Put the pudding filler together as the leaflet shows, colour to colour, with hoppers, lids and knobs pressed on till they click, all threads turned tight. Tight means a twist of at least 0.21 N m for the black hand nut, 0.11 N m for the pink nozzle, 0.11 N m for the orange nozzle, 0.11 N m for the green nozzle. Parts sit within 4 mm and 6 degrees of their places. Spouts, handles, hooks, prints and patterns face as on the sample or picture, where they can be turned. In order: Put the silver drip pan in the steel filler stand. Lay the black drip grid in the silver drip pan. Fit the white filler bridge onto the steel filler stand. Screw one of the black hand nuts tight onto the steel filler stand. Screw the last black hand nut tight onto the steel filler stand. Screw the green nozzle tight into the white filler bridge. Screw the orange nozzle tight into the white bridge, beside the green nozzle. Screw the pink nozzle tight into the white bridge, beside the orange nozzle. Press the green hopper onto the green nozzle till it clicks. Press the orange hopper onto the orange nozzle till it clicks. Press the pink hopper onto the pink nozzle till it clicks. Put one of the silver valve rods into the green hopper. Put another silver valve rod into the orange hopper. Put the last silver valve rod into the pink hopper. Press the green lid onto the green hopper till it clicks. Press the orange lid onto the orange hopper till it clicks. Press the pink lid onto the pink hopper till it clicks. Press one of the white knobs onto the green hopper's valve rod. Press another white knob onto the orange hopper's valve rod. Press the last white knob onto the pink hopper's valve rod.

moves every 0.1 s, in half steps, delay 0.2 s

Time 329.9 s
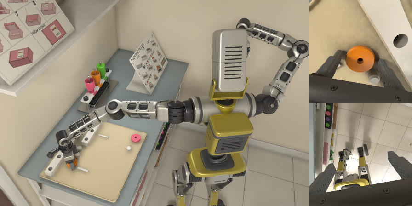C545 R613715548500600500599500515110e675674514 L392812442500600500461500592074e455735470

L500502500500500500490
L500500500500500500490
L500500500500500500490
L500490500
L500470500
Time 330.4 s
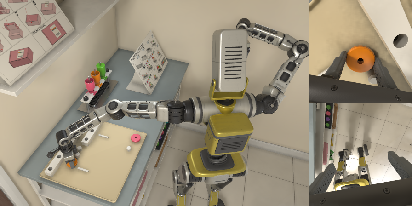C545 R613715548500600500599500515110e675674514 L392812442500600500461500592055e455735470

L502444500
L500420500
L500406500e500452520
L500402500e500454516
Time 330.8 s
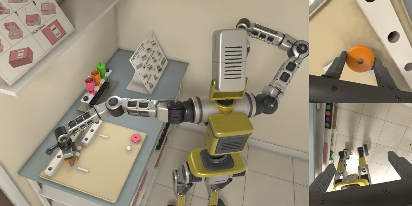C545 R613715548500600500599500515110e675674514 L393801442500600500461500592055e456729474

L500400500
L500400500
L500400500
L500400500
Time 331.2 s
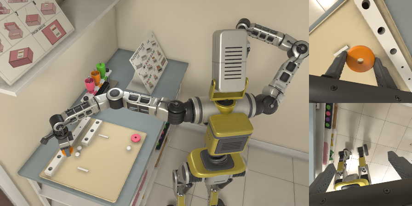C545 R613715548500600500599500515110e675674514 L392782442499600500461500592055e456722477

L500402500
L500406498
L500420498
L500444500
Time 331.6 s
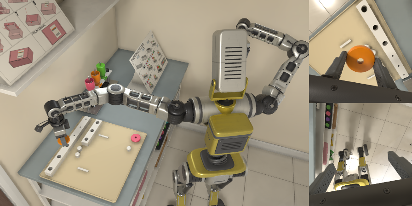C545 R613715548500600500599500515110e675674514 L393760442500600500461500592055e456715476

L500468500
L500488500
L500498500
hold
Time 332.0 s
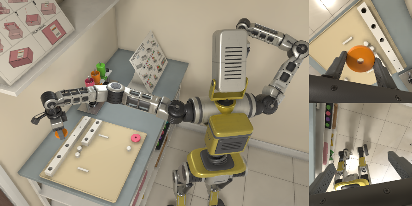C545 R613715548500600500599500515110e675674514 L393749442500600500461500592055e456710473

hold
B503500497
B512500490
B523500480
L499500508 B535499469
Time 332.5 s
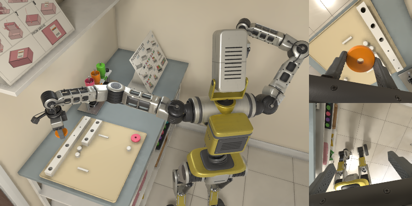C545 R613715548500600500599500514110e675674514 L392749444500600500462500592055e456710474

R502502504 B545498460
B554498453
B560497448
L500500504 B563497444
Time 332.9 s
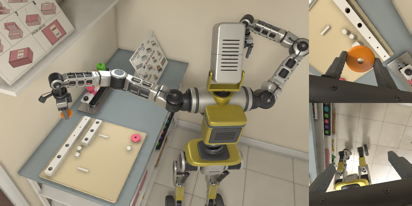C545 R622715561500600500600500504110e679674520 L391749480500600500471500596055e457710499

B564496442
B563496443
B559497447
B554498453
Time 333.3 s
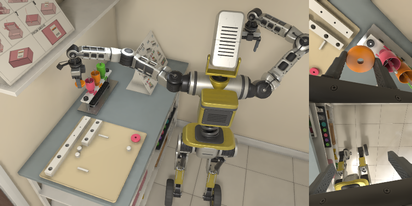C545 R641715583500600500599500485110e690674533 L399749549500600500490500600055e469710559

L499500496 B546498459
B536499467
B525499477
L498500494 B513500488
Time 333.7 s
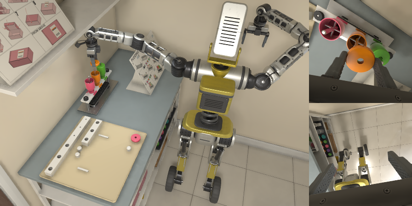C545 R655716596500600500596500472110e698674539 L411749593500600499503501600055e482710594

R497498497 L497500492
hold
hold
hold
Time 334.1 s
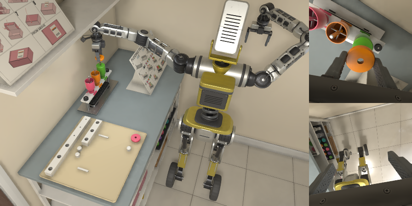C545 R658715597500600500595500470110e699674540 L414749599500600500505500600055e484710599

hold
hold
hold
L495496487500494500500
L490492472500488500500
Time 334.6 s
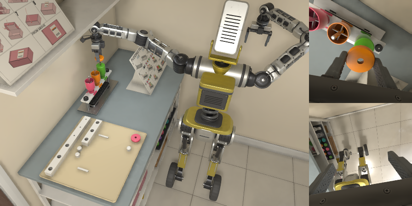C545 R658715597500600500596500470110e699674540 L413749598500600500505500600055e484710599

L482488455500480500500
L478486444500474500500
L477490440500472500500
L479500446500474500500
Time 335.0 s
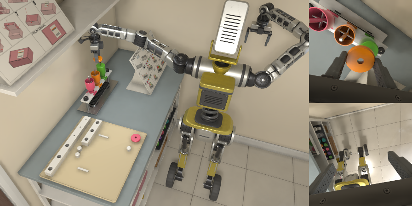C545 R658715597500600500596500470110e699674540 L411747591500600500494500600055e480710593

L485514465500484500500
L493522486500494500500
L499516496
hold
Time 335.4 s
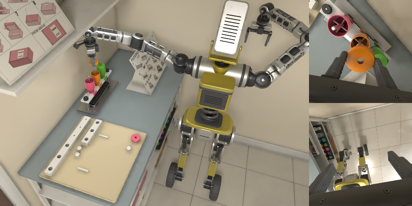C545 R658715597500600500596500470110e699674540 L407748582500600500479500598055e477711588

hold
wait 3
L499500498
hold
hold
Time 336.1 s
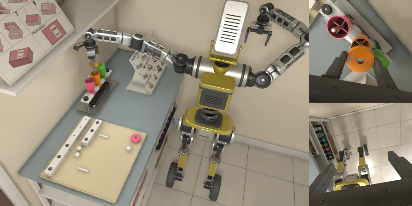C545 R658715597500600500596500470110e699674540 L407750581500600500478500598055e477711589

hold
L501516502
L503532501
L503538501
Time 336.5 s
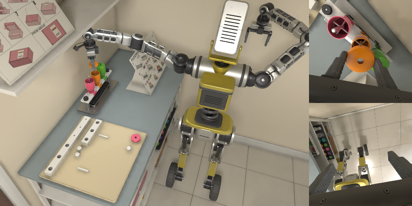C545 R658715597500600500596500470110e699674540 L407750581500600500478500598055e477711589

L501538502
L500540500
L500544500
L500540500
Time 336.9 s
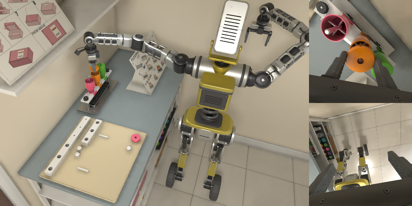C545 R658715597500600500596500470110e699674540 L407760581500600500478500598055e478714591

L500530500
L500516500
hold
hold
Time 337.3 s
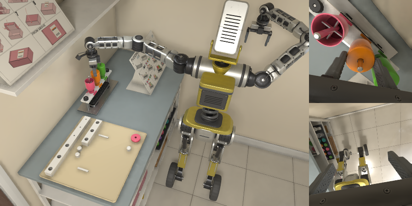C545 R658715597500600500596500470110e699674540 L407766582500600500478500598055e478716592

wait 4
L500504500500500500513
hold
hold
L500498500
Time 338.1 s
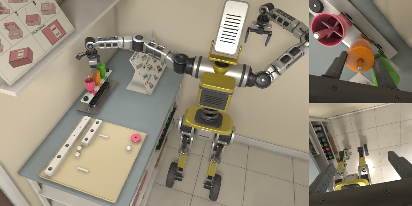C545 R658715597500600500596500470110e699674540 L407766581500600500478500598067e478716593

L500496500
L499490498
L499482498
L499478498
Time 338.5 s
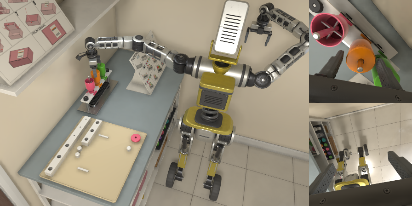C545 R658715597500600500596500470110e699674540 L407766581500600500478500598068e478716593

L500482500
L500490500
hold
hold
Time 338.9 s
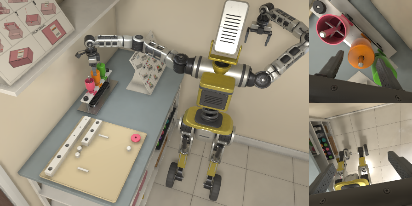C545 R658715597500600500596500470110e699674540 L407762581500600500478500598068e478715592

L500500500500500500460
L500500500500500500460
L500500500500500500460
L500500500500500500489
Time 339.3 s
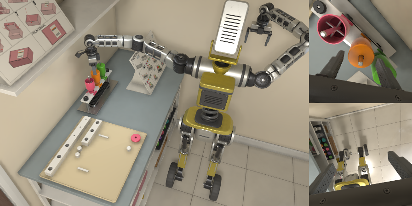C545 R658715597500600500596500470110e699674540 L407762581500600500478500598050e478715592

L499502498
L500510500
L500518500
L500522500
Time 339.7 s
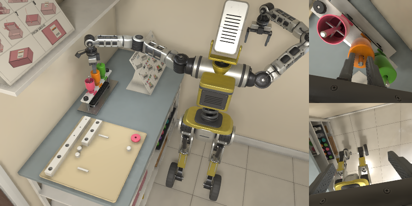C545 R658715597500600500596500470110e699674540 L407763581500600500478500598024e478715592

L500522500
L500530500
L498536501
L497538499
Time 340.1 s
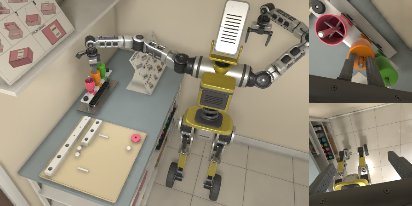C545 R658715597500600500596500470110e699674540 L407764581498600500479500598024e478715593

hold
hold
L498516501e497496499
L497492499e499488496
L499454498
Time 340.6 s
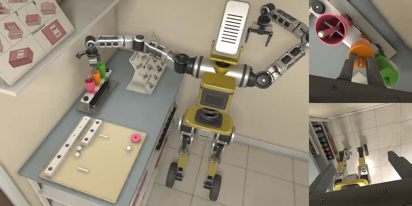C545 R659716597500600500595500470110e699674540 L407764581498600500479500598024e478715592

L506420494500500500540
L527428467500500500540
L542458440500502500540
L555490423500502500511
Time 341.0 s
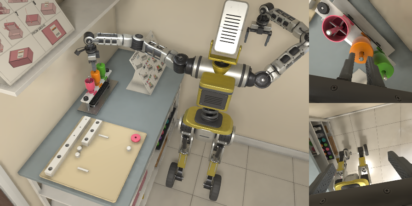C545 R658715597500600500596500470110e699674540 L407755581500600500478500598033e478713591

L562514418
L562530416
L560538417
L560544419
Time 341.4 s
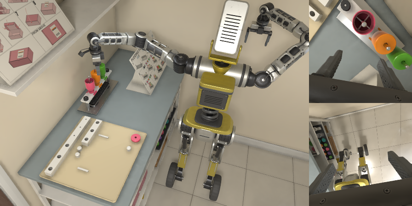C545 R658715597500600500596500470110e699674540 L418751565499600501479499598074e482712597

L561544421499498498500
L559544422
L558546420
L558546420
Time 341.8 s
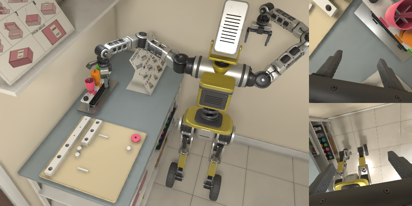C545 R658715597500600500596500470110e699674540 L431760548499600501479499598074e483713598

L557544420
L557544420
L557544422
L557544422
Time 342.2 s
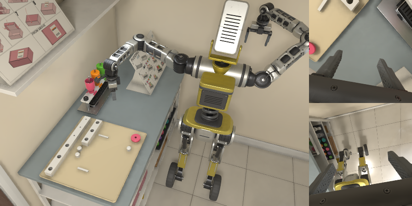C545 R658715597500600500596500470110e699674540 L444770530500600501478499598074e479715593

L557544422
L558544420
L558544420
L557544422
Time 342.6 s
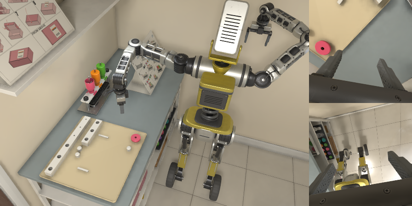C545 R658715597500600500596500470110e699674540 L458780511500600500478499598074e471719579

L555544423
L554546425
L548548432
L531546457
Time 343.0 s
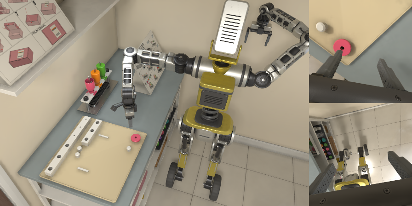C545 R658715597500600500596500470110e699674540 L471790494500600500478500598074e467725562

L515540482
L505524496
L500508500
hold
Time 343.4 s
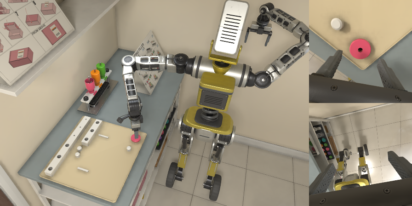C545 R658715597500600500596500470110e699674540 L477800486500600500478500598074e466729555

hold
L500516500
L500534500
L498546501
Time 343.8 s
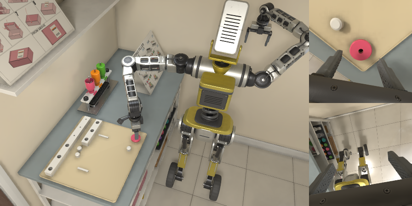C545 R658715597500600500596500470110e699674540 L477800486500600500478500598074e466729555

L498548501
L500540500
L500526500
L500512500
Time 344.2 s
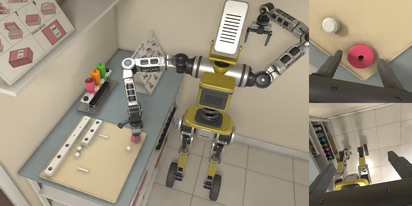C545 R658715597500600500596500470110e699674540 L477811486500600500478500598074e466731553

hold
L500500500
hold
L500500500500500500460
L500500500500500500460
